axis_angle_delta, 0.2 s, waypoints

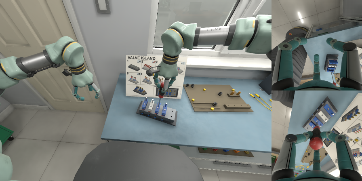R 497 -99 1020, -1 -1 -100, 100 -4 -1, 25, tips 0 -21 146, 17 10 145, -19 10 146. L 457 278 980, 0 1 -100, 96 27 0, 62, tips 0 39 147, 34 -19 146, -34 -20 146. Base. Head 5 46. Camera 107 8 1393, 69 6 -72, 8 -100 0

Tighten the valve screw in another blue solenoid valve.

right position: -0.1 -0.2 -0.1; rotation: 0.00 0.00 -1.00 32.0; gripper: 1.0; thumb: 0.0 1.9 -0.9; index: -2.1 -1.2 -1.3; middle: 2.3 -1.7 -1.5
left position: 0.0 0.0 0.0; gripper: 6.2; thumb: 0.0 0.0 0.0; index: 0.0 0.0 0.0; middle: -0.1 0.0 0.0
base: 0.0 0.0 0.0
